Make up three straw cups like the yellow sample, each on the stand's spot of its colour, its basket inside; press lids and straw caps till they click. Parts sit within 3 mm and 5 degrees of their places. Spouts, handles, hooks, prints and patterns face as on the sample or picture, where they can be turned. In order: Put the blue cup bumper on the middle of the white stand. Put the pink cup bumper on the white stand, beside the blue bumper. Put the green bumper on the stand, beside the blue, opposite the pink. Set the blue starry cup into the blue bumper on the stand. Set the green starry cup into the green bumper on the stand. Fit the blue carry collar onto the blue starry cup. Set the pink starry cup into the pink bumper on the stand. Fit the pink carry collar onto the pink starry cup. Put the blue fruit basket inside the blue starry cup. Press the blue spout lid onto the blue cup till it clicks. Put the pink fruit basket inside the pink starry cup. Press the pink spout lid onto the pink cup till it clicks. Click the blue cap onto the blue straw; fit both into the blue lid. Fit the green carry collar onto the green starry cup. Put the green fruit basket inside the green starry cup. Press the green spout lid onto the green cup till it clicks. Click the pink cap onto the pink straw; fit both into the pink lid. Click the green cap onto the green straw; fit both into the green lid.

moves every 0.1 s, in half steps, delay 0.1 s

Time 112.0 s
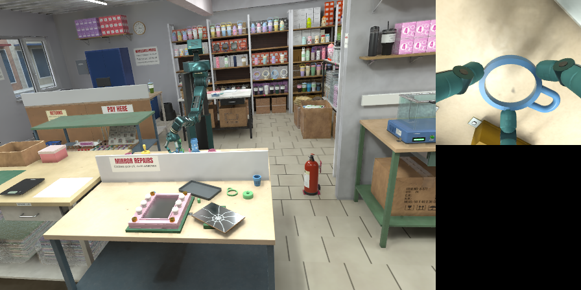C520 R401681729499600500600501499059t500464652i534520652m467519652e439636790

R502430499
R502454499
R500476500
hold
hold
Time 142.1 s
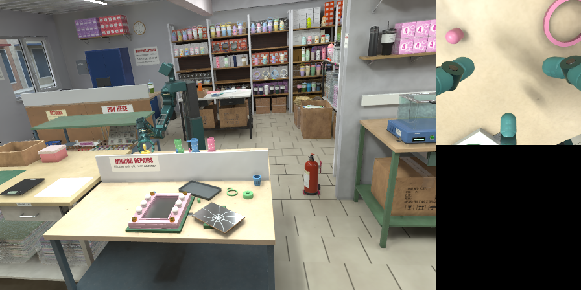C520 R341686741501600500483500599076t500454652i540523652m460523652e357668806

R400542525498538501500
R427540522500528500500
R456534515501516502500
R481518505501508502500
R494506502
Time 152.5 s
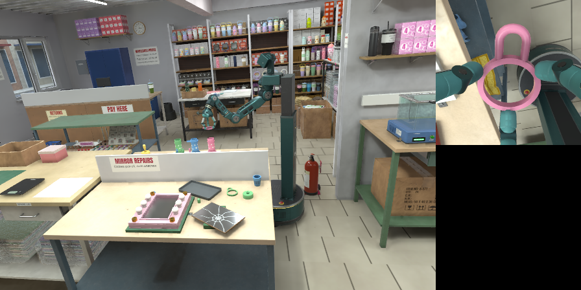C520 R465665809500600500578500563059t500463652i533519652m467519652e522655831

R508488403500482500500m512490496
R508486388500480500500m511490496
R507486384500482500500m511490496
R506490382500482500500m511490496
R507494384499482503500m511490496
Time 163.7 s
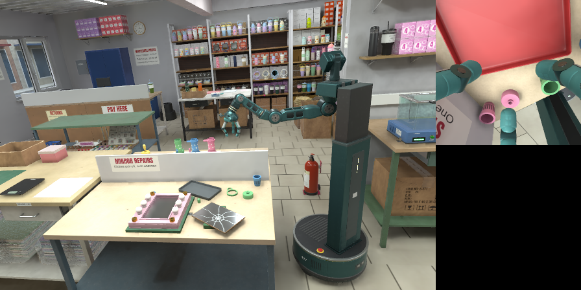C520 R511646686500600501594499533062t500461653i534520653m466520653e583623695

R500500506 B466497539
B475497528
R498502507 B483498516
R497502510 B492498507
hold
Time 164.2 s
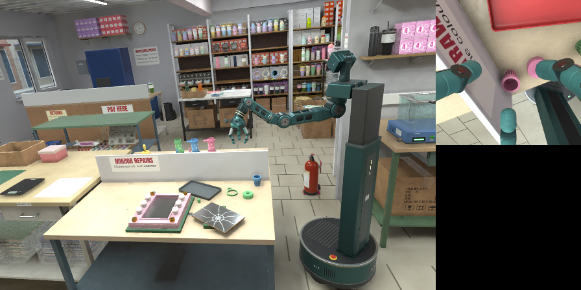C520 R519646654500600501590499544062t500461653i534520653m466520653e590623668

hold
hold
hold
hold
hold
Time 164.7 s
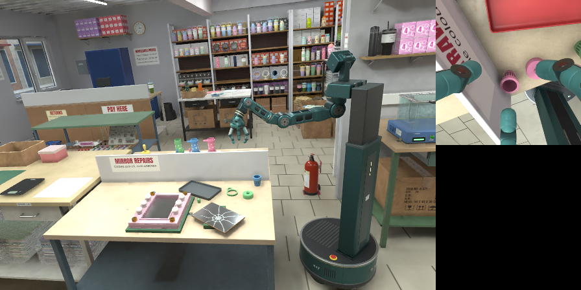C520 R519646656500600501590499544062t500461653i534520653m466520653e591623669

hold
hold
R505498485500492500500 B500500500
R514496463499482498500
R524492435501466497500
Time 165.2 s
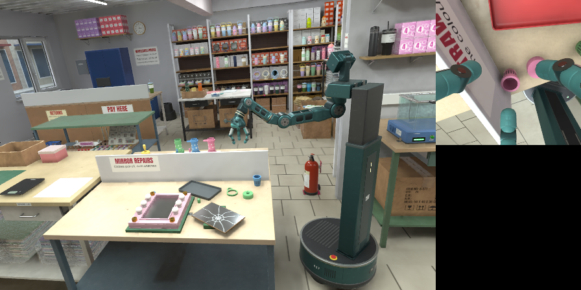C520 R520646653500600501588499548062t500461653i534520653m466520653e591623668

R534490416500454496500
R543494400500444496500
R547500399500440496500
R550512402500440496500
R548524413500444496500
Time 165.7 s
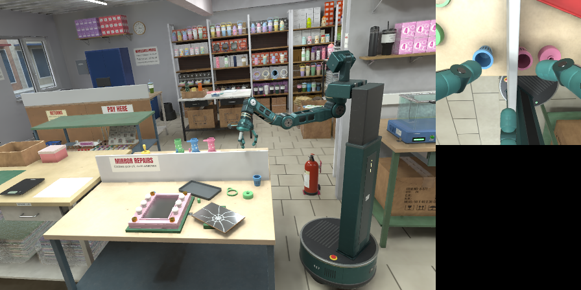C520 R530645630503600503558496582062t500461653i534520653m466520653e592622657

R538550432500456496500
R528574451500468496500
R520598469501478497500
R514608480500484500500
R509610486499488498500
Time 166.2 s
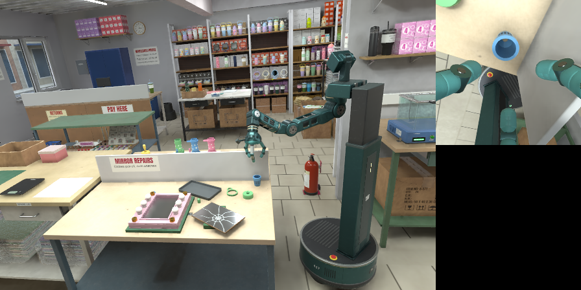C520 R538663616504600505528494596062t500461653i534520653m466520653e596631649

R506600489499490498500
R505576492500494500500
R503552497
R502526499
hold
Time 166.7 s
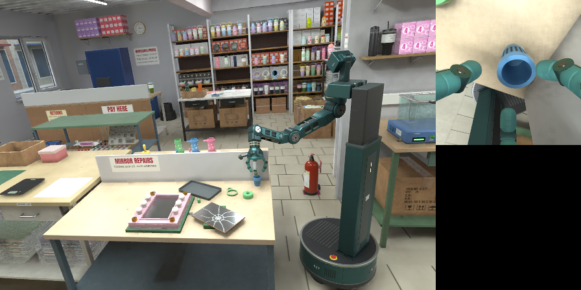C520 R540683613505600506522494597062t500461653i534520653m466520653e600644649

hold
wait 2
R500510511500498500500
R502522521
R501532519
R499532509t500504500i497498500m503498500
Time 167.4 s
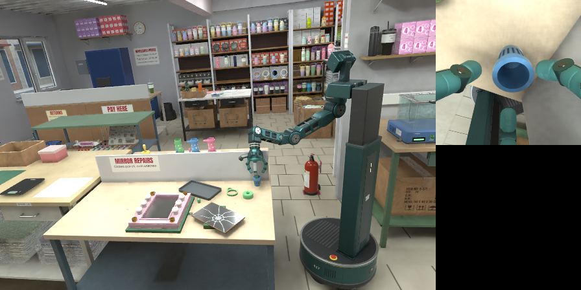C520 R540686615504600505521494597062t500461653i534520653m466520653e600646650

R501528502t500506500i495497500m505497500
R502522499
R500512500t500506500i495497500m505497500
Rt500506500i495497500m505497500
Rt500506500i495497500
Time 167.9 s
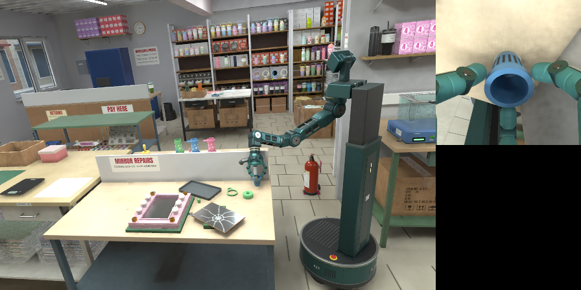C520 R540692616505600505521494597050t500467653i529517653m471517653e601649651

Rt500503499i496498499m503498499
Rt500507497i491495496m509495496
Rt500511496i485492494m514492494
R500496500t500512496i485491494m515492494
R500480500t500511496
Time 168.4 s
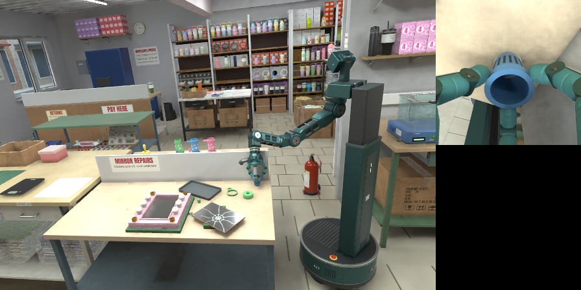C520 R540692616505600505522494597045t500470653i527516653m473516652e601649651

R500456500
R502424499
R502396499
R502380499
R500374500
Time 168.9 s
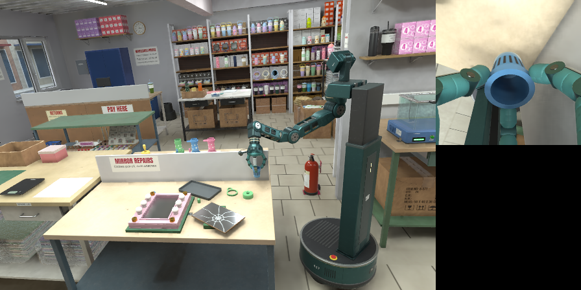C520 R540674616504600505522494597045t500471652i527516653m473516652e599643650

R500372500
R503374501
R503378501
R502386499
R500410500
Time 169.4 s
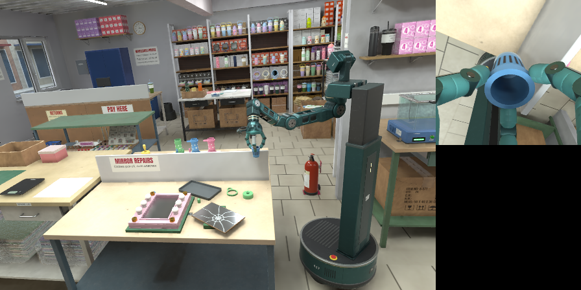C520 R540642616504600505521494597045t500471652i527516653m473516652e595621649

R500440500
R501472502
R500490500
hold
hold
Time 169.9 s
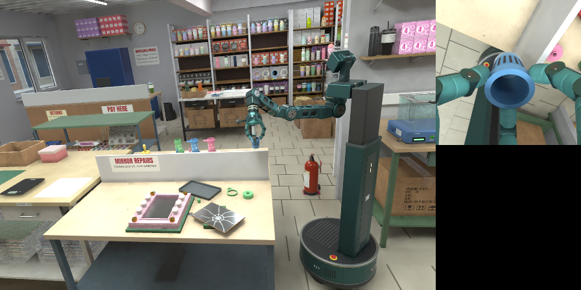C520 R540631616505600505522494597045t500471652i527516653m473516652e595606649

B500500499
B504500494
B511500485
B519500474
R495502510 B526499465
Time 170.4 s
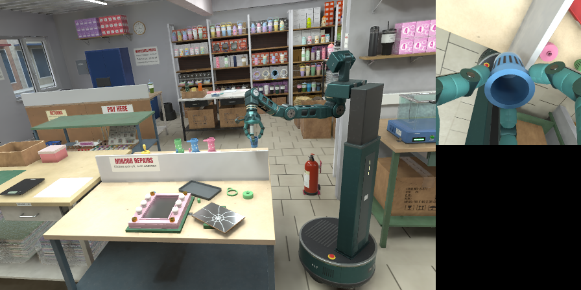C520 R537631622504600506525493597045t500471652i527516653m473516652e593606652

B533499456
R498500507 B539498448
B544498440
R501498504 B549497432
R500498506 B553497426
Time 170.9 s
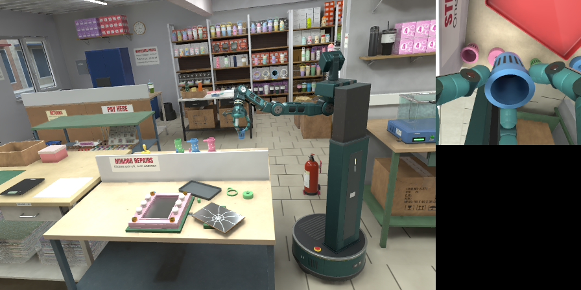C520 R522631669506600505543493590045t500471652i527516653m473516652e584607684

B555496421
B557496418
Ri485492494m514493495 B557496418
B557496419
B555496421
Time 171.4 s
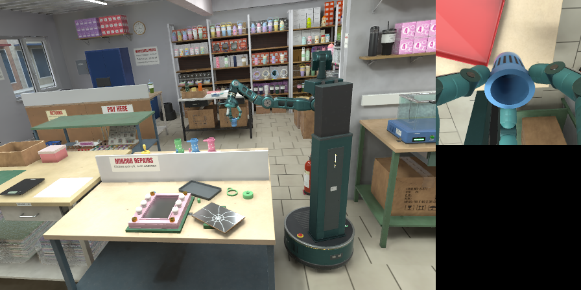C520 R517631743507600502567494574045t500471652i527516653m473516652e580606738

Ri485493494m514493495 B552496425
Ri485493494m514493495 B548496431
Ri485493494m514493495 B544497438
Ri485493494m514493495 B539498447
R500498494i485493494m514493495 B532498456
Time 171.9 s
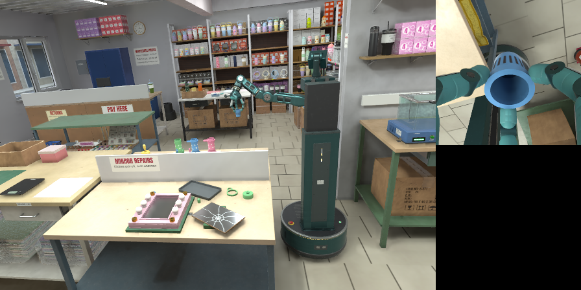C520 R530631807507600500584494555045t500471652i527516652m473516652e591606787

Ri485493494m514493495 B524498465
Ri485493494m514493495 B517499476
R499498492i485493494m514493495 B510499487
Ri485493494m514493495
R498500494i485493494m514493495
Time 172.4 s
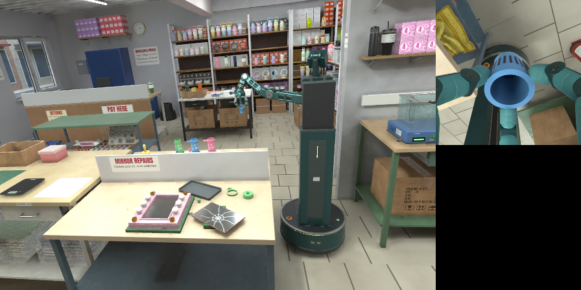C520 R539631829507600500588494546045t500471652i527516652m473516652e599606807

Ri485493494m514493495
Ri485493494m515493495
Ri485493494m515493495
Ri485493494m515493495
Ri485493495m515493495
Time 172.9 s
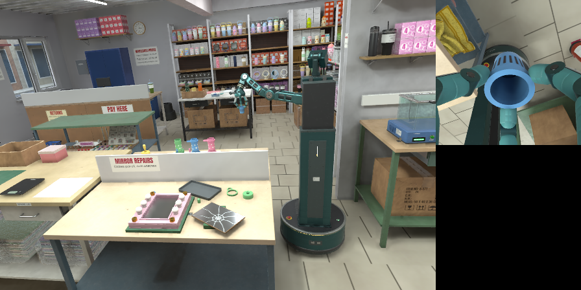C520 R539631828507600500588494546045t500470652i527516652m473516652e599606807

Ri485493495m515493495
Ri485493495m515494495
Ri485493494m514494495
Ri485493494m514494495 B500500500
Ri485493494m515494495 B502500503
Ri485493494m515494495 B505500508
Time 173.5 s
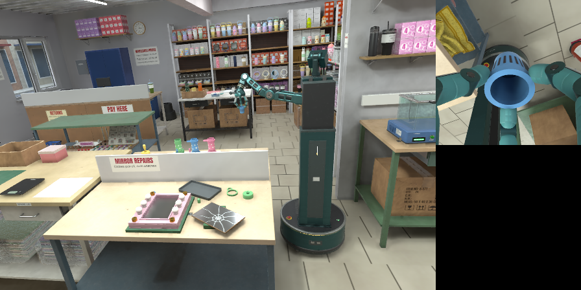C520 R539631829507600500589494546045t500471652i527516652m473516652e599606807

Ri485493495m515494495 B509500516
Ri485493495m515494495 B513500524
Ri485494495m515494495 B517501531
R500500500i484493494m515494495 B521501538
R499500498i484493494m515494495 B525501544
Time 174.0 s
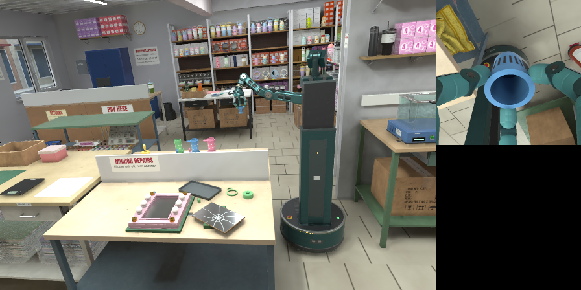C520 R536631827507600500586494550045t500471652i527516652m473516652e597606809

Ri484494494m515494495 B529502550
Ri484494494m515494495 B533502558
R498500501i484494494m515494495 B536503563
Ri485494494m515494495 B539503566
Ri485494495m515494495 B541504570
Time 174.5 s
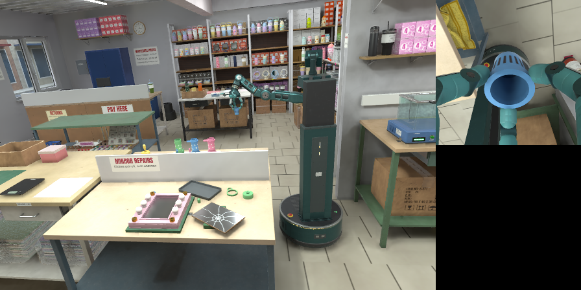C520 R526631818507600502576494564045t500471652i527516652m473516652e589606811

Ri485494495m515494495 B544504573
Ri485494495m515494495 B547505577
Ri484494495m515494495 B549505579
Ri484494495m515494495 B551505581
Ri484494494m515494495 B552505581
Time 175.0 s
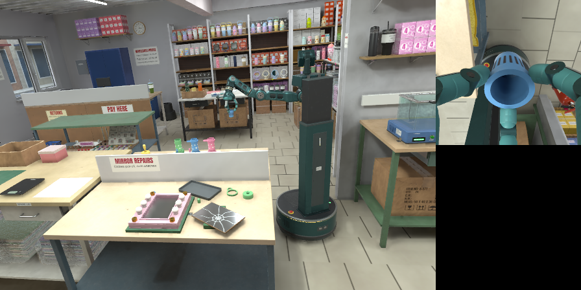C520 R513631801506600503556494582045t500471652i527516652m473516652e576606811

R499500498i484494494m515494495 B554505584
Ri484494494m515494495 B555506585
Ri484494495m515494495 B555506585
Ri484494495m515494495 B556506585
Ri484494494m515494495 B556506584
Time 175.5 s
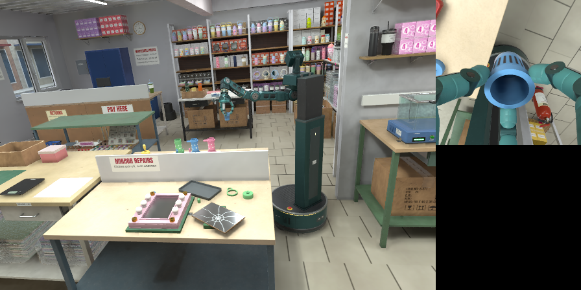C520 R505631778505600505528494596045t500471652i527516652m473516652e561606807

Ri484494494m515494495 B556506585
Ri484494494m515494495 B555506585
Ri484494494m515494495 B554505583
Ri484494495m515494495 B553505581
Ri484494495m515494495 B552505580
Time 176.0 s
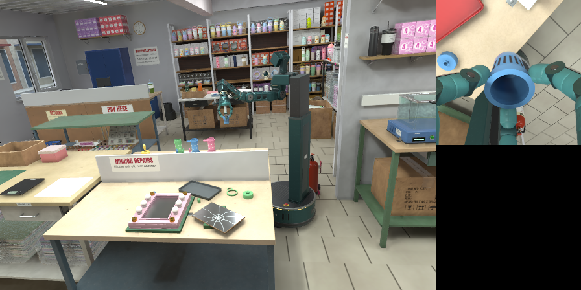C520 R503631754503600506496494600045t500471652i527516652m473516652e548606799

Ri484494495m515494495 B551505578
Ri484494494m515494495 B549505573
Ri484494494m515494495 B546504569
Ri484494494m515494495 B543504564
Ri484494494m515494495 B541503559
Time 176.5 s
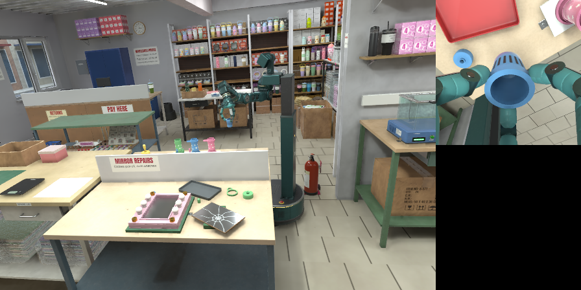C520 R509631731501600507467494594045t500471652i527516652m473516652e539606788

Ri484494494m515494495 B539503555
Ri484494494m515494495 B535503550
R499500503i484494495m515494495 B532502545
Ri484494495m515494495 B529502538
Ri484494494m515494495 B525501533
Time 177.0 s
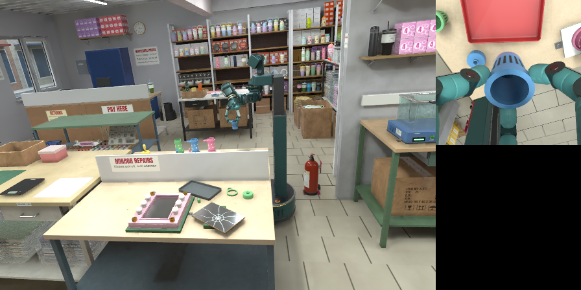C520 R518631716499600507447494585045t500471652i527516652m473516652e534606778

R500498500i484494494m515494495 B521501528
Ri484494494m515494495 B518501522
Ri484494494m515494495 B514501517
R499500503i484495494m515494495 B510501512
Ri484495494m515494495 B505501507
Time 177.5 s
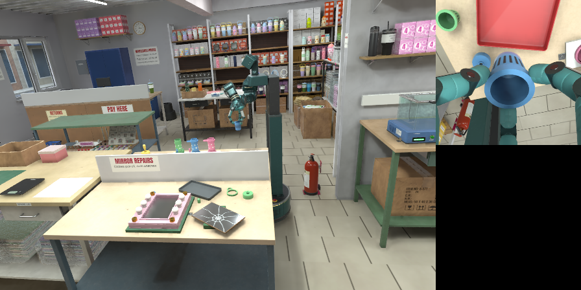C520 R522631710499600507438494578045t500471652i527516652m473516652e532606773

Ri484495495m515494495
Ri484495495m515494495
Ri484495495m515494495
Ri484495494m515494495
R499500498i484495494m515494495
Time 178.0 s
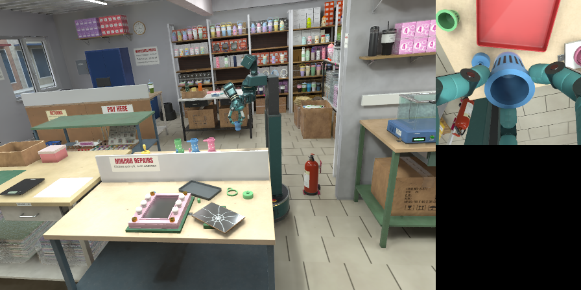C520 R522631710499600507437494578045t500471652i527516652m473516652e531607772

Ri484495494m515494495
Ri484495495m515494495
Ri484495495m515494495
Ri484495495m515494495
Ri484495494m515494494
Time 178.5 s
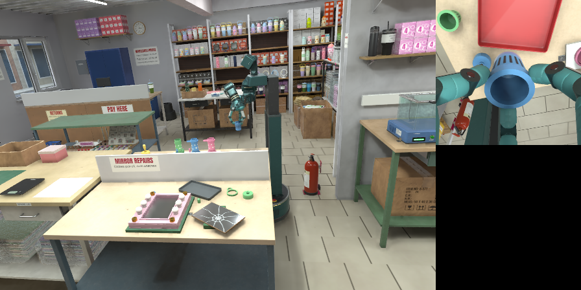C520 R523631709499600507437494577045t500471652i527516652m473516652e531606772

Ri484495494m515494495 B500500500
R490502506500504500500i484495494m515494495
R472506517500510500500i484495495m515495495
R443512530500518500500i484495495m515495495
R417518545500528500500i484495495m515495495
R396522557500534500500i484495494m515495495
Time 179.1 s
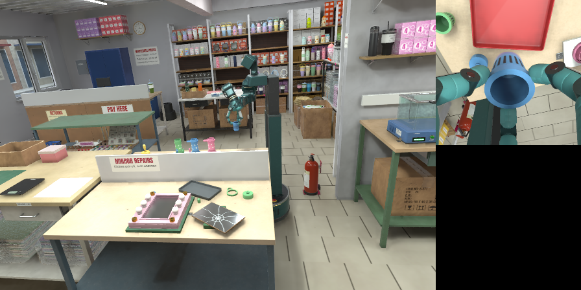C520 R517632712499600507442494581045t500471652i527516652m473516652e528611773

R389524562499538498500i484495494m515495495
R389524562500538500500i484495494m515495495
R390524564500538500500i484495495m515495495
R390524564500538500500i484495495m515495495
R390524564500538500500i484495495m515495495
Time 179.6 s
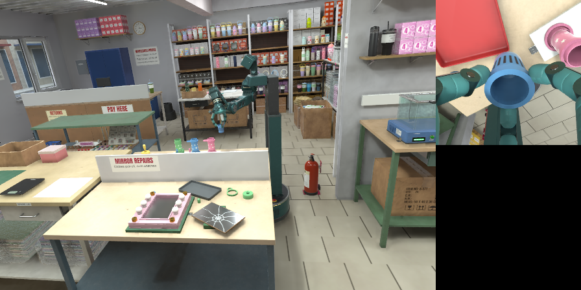C520 R489639728502600506472495596044t500471652i527516652m473516652e511623782

R390524564501536502500i484495495m515495495
R390524566499536503500i484495494m515495494
R390524566498536501500i484495494m516495494
R391524568500536500500i484495494m515495495
R395526566501534502500i484495495m515495495
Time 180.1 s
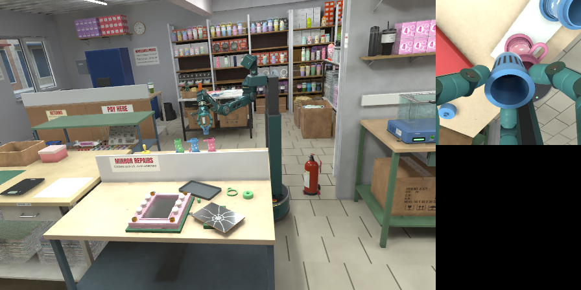C520 R460645745504600504506495600044t500471652i527516652m473516652e497627795

R400526564501532502500i484495495m515495495
R419528552499526503500i484495495m515495495
R445528536499518503500i484495494m515495495
R471522520i484495494m515495495
R490510506500502500500i484495494m515495495
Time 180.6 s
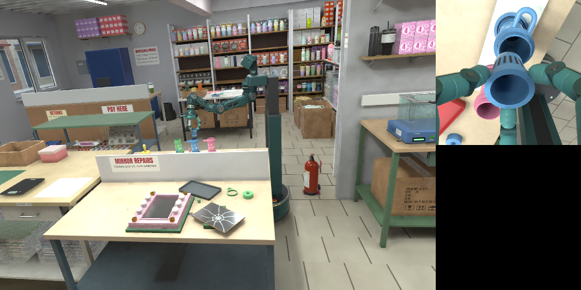C520 R437652759504600503531496595045t500471652i527516652m473516652e489625806

Ri484495495m515495495
Ri484495495m515495495
Ri484495495m515495495
R501504502501500502500i484495494m515495495
R501510502i484495494m515495495
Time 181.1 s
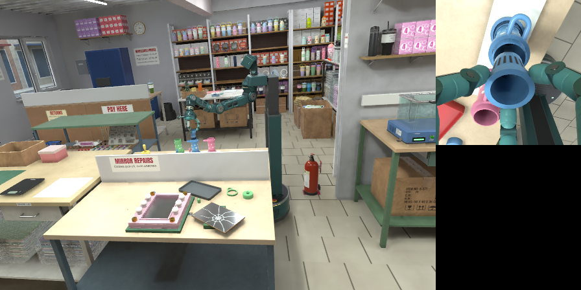C520 R436654760504600503532496595045t500471652i527516652m473516652e488625807

R503516501i484495494m516495495
R503518501i484495495m516495495
R501518502i484495495m516495495
R498516501i484495495m516495495
R500522500500502500500i484495495m516495495
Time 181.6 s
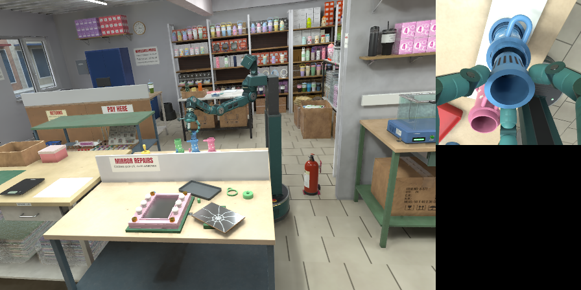C520 R436658760504600504532495595045t500471652i527516652m473516652e489629807

R500528500i484495495m516495495
R500534500i484495495m516495495
R501540502i483495494m516495495
R501542502i483495494m516495495
R500534500i483495495m516495495
